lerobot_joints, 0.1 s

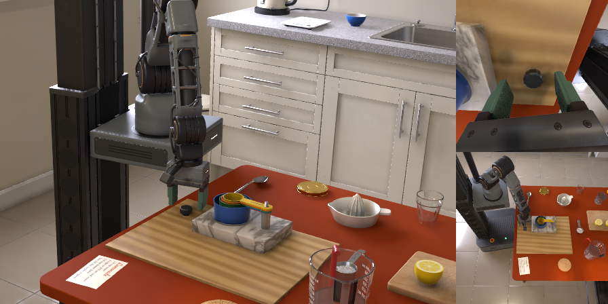R joints 51 31 128 0 21 -146, 277 -268 45, 0 0 -100, -100 -8 0, 66. Torso joints 469. Base. Camera 997 -1848 818, -34 87 -35, 93 38 4
{"j1.pos": 51.0, "j2.pos": 30.6, "j3.pos": 128.5, "j4.pos": -0.2, "j5.pos": 20.7, "j6.pos": -145.5, "grip.pos": 70, "t1.pos": 469.3, "forward.pos": 0.0, "left.pos": 0.0, "turn_left.pos": 0.0}

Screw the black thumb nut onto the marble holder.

{"j1.pos": 51.8, "j2.pos": 33.8, "j3.pos": 127.6, "j4.pos": -0.3, "j5.pos": 18.4, "j6.pos": -146.3, "grip.pos": 28, "t1.pos": 469.3, "forward.pos": 0.1, "left.pos": 0.0, "turn_left.pos": 0.0}
